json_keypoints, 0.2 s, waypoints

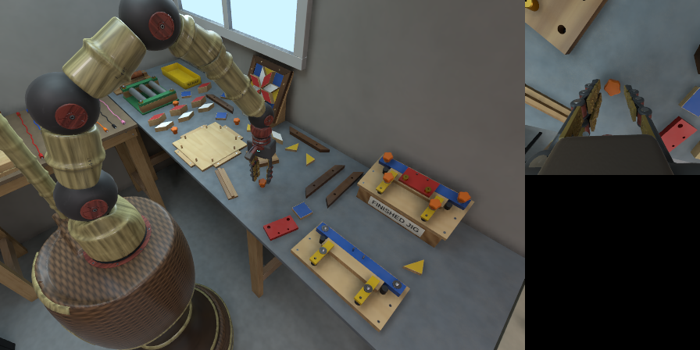R 547 -83 54, 1 0 -100, 26 -97 0, 42. Base. Camera 3 -594 820, 51 48 -71, 68 -74 -1
{"arm": {"points": [546.4, -82.5, 174.3, 539.0, -52.8, 54.2, 555.2, -112.3, 54.3]}, "base": [0.0, 0.0, 0.000]}

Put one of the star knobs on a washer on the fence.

{"arm": {"points": [547.2, -83.2, 158.5, 540.0, -53.5, 38.4, 556.2, -113.1, 38.6]}, "base": [0.1, 0.0, 0.000]}
